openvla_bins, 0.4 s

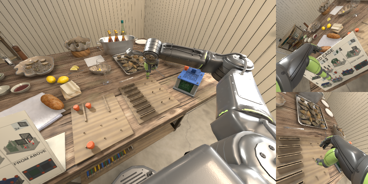R 63 -113 616, 1 70 72, 16 -71 68, 47, tips 15 16 124, 24 78 126, 6 78 125, -10 41 66, -22 40 59. L -514 122 189, 0 70 71, 42 65 -64, 96, tips 15 12 123, 21 -106 124, 4 -106 125, -13 -107 122, -28 -104 102. Base. Camera 545, 0 -71 -71

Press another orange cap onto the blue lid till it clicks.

56 144 113 128 95 92 127 128 128 128 128 128 128 128 128 128 128 128 128 128 128 128 128 128 128 128 128 128 255 128 128 128 128 128 128 128 128 128 128 128 128 128 128 128 128 128 128
